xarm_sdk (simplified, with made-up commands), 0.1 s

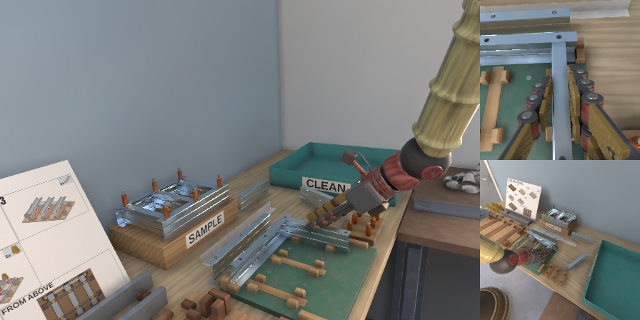R 381 -676 55, 70 -27 -66, -36 -93 0, 18. Base. Camera 378 24 431, 23 -93 -30, -97 -22 -7
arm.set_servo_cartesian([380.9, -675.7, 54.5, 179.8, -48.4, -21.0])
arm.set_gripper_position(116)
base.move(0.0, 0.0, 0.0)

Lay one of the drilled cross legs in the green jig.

arm.set_servo_cartesian([381.0, -675.2, 54.3, 180.0, -48.3, -21.1])
arm.set_gripper_position(194)
